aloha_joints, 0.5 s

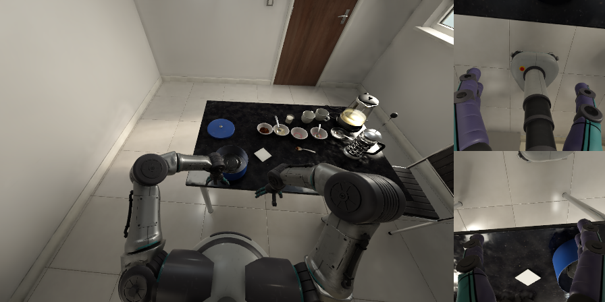R joints 148 11 17 121 -32 -35 -54, 291 -147 204, 0 0 -100, 0 100 0, 83, tips 0 -50 96, 8 49 97, -8 49 97. L joints 114 17 50 96 114 58 -26, 348 71 160, 0 0 -100, 0 -100 0, 83, tips 0 50 96, 8 -49 97, -8 -49 97. Torso joints 336. Camera 54 6 806, 60 5 -80, 8 -100 0
[1.997, 0.292, 0.876, 1.672, 1.988, 1.014, -0.456, 1.00, 0.000, 0.050, 0.096, 0.008, -0.049, 0.097, -0.008, -0.049, 0.097, 2.582, 0.183, 0.292, 2.105, -0.558, -0.603, -0.938, 1.00, 0.000, -0.050, 0.096, 0.008, 0.049, 0.097, -0.008, 0.049, 0.097, 0.336]

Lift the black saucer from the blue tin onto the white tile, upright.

[2.005, 0.296, 0.883, 1.677, 1.991, 1.023, -0.456, 1.00, 0.000, 0.050, 0.096, 0.008, -0.049, 0.097, -0.008, -0.049, 0.097, 2.595, 0.189, 0.295, 2.107, -0.555, -0.616, -0.940, 1.00, 0.000, -0.050, 0.096, 0.008, 0.049, 0.097, -0.008, 0.049, 0.097, 0.283]
